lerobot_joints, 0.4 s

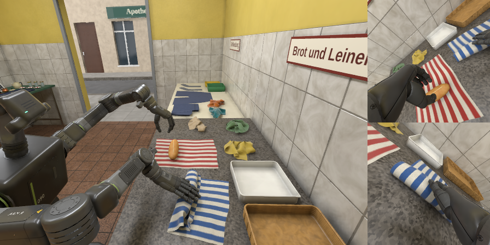R joints 112 11 -101 88 -119 81 -88, 596 16 13, 6 -1 -100, 98 -18 6, 30, tips 55 104 74, 27 145 95, 4 153 102, -18 145 97, -40 123 85. L joints -44 120 79 98 90 -76 35, 549 301 183, 0 0 -100, -100 9 0, 32, tips 15 -23 124, 21 -70 125, 4 -70 125, -13 -71 122, -28 -73 110. Torso joints 171. Base. Camera 635 -550 604, 2 91 -41, 100 -3 -3
{"right_j1.pos": 112.0, "right_j2.pos": 10.8, "right_j3.pos": -101.0, "right_j4.pos": 88.1, "right_j5.pos": -119.3, "right_j6.pos": 80.8, "right_j7.pos": -87.9, "right_grip.pos": 31, "right_thumb_x.pos": 55.5, "right_thumb_y.pos": 104.1, "right_thumb_z.pos": 74.2, "right_index_x.pos": 26.9, "right_index_y.pos": 145.2, "right_index_z.pos": 95.1, "right_middle_x.pos": 4.4, "right_middle_y.pos": 153.5, "right_middle_z.pos": 101.9, "right_ring_x.pos": -17.6, "right_ring_y.pos": 145.1, "right_ring_z.pos": 97.4, "right_little_x.pos": -39.8, "right_little_y.pos": 123.0, "right_little_z.pos": 84.9, "left_j1.pos": -44.0, "left_j2.pos": 120.5, "left_j3.pos": 79.3, "left_j4.pos": 98.4, "left_j5.pos": 89.9, "left_j6.pos": -76.4, "left_j7.pos": 34.7, "left_grip.pos": 33, "left_thumb_x.pos": 15.1, "left_thumb_y.pos": -23.5, "left_thumb_z.pos": 124.3, "left_index_x.pos": 21.0, "left_index_y.pos": -70.2, "left_index_z.pos": 125.4, "left_middle_x.pos": 4.1, "left_middle_y.pos": -70.1, "left_middle_z.pos": 125.5, "left_ring_x.pos": -12.7, "left_ring_y.pos": -70.7, "left_ring_z.pos": 121.8, "left_little_x.pos": -28.0, "left_little_y.pos": -73.1, "left_little_z.pos": 109.5, "t1.pos": 170.6, "forward.pos": 0.0, "left.pos": 0.0, "turn_left.pos": 0.0}

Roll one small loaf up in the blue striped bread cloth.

{"right_j1.pos": 112.4, "right_j2.pos": 11.6, "right_j3.pos": -101.0, "right_j4.pos": 92.4, "right_j5.pos": -119.6, "right_j6.pos": 81.9, "right_j7.pos": -85.8, "right_grip.pos": 30, "right_thumb_x.pos": 55.5, "right_thumb_y.pos": 104.5, "right_thumb_z.pos": 74.4, "right_index_x.pos": 26.9, "right_index_y.pos": 142.1, "right_index_z.pos": 98.1, "right_middle_x.pos": 4.3, "right_middle_y.pos": 153.6, "right_middle_z.pos": 101.9, "right_ring_x.pos": -17.6, "right_ring_y.pos": 144.4, "right_ring_z.pos": 97.3, "right_little_x.pos": -39.9, "right_little_y.pos": 122.8, "right_little_z.pos": 85.5, "left_j1.pos": -44.0, "left_j2.pos": 120.5, "left_j3.pos": 79.3, "left_j4.pos": 98.4, "left_j5.pos": 89.9, "left_j6.pos": -76.4, "left_j7.pos": 34.7, "left_grip.pos": 33, "left_thumb_x.pos": 15.2, "left_thumb_y.pos": -23.3, "left_thumb_z.pos": 124.3, "left_index_x.pos": 21.0, "left_index_y.pos": -70.3, "left_index_z.pos": 125.4, "left_middle_x.pos": 4.1, "left_middle_y.pos": -70.2, "left_middle_z.pos": 125.5, "left_ring_x.pos": -12.7, "left_ring_y.pos": -70.7, "left_ring_z.pos": 121.8, "left_little_x.pos": -28.0, "left_little_y.pos": -73.3, "left_little_z.pos": 109.5, "t1.pos": 170.5, "forward.pos": 0.0, "left.pos": 0.0, "turn_left.pos": 0.0}
